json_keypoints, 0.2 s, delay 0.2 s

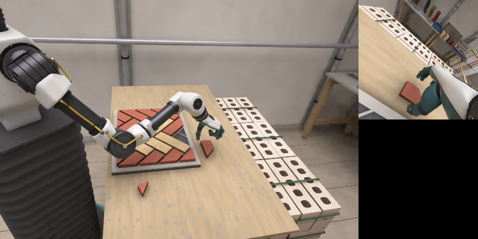R 543 -472 963, 0 0 -100, 83 -56 0, 75, tips 15 2 124, 24 91 125, 6 92 125, -10 40 66, -21 39 60. Base. Camera -198 -885 1616, 65 51 -57, 66 -75 8
{"arm": {"points": [543.2, -472.5, 1082.7, 503.7, -445.4, 962.9, 582.2, -498.4, 962.5], "thumb": [15.2, 1.7, 124.1], "index": [23.7, 91.2, 125.4], "middle": [6.3, 91.6, 125.3], "ring": [-10.1, 39.9, 66.1], "little": [-21.5, 38.6, 59.6]}, "base": [0.0, 0.0, 0.000]}

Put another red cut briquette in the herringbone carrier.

{"arm": {"points": [540.2, -482.7, 1078.3, 501.3, -455.0, 958.5, 578.1, -509.9, 958.1], "thumb": [15.3, 1.8, 124.1], "index": [23.6, 91.0, 125.3], "middle": [6.3, 91.7, 125.3], "ring": [-10.1, 40.1, 65.4], "little": [-20.9, 39.2, 59.1]}}
